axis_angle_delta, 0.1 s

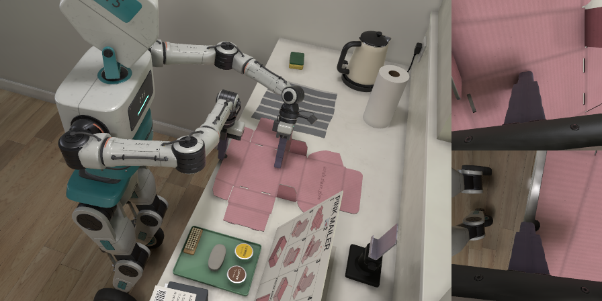R 389 85 26, -4 0 -100, 100 -8 -4, 0. L 595 101 16, -3 -43 -90, -8 -90 43, 0. Base. Camera 586 -985 1179, -12 68 -72, 98 21 4

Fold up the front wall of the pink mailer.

right position: 2.1 -0.1 2.5; rotation: 0.00 -0.97 -0.23 1.8
left position: 0.0 -0.1 -1.5; rotation: 0.50 0.76 -0.41 0.6
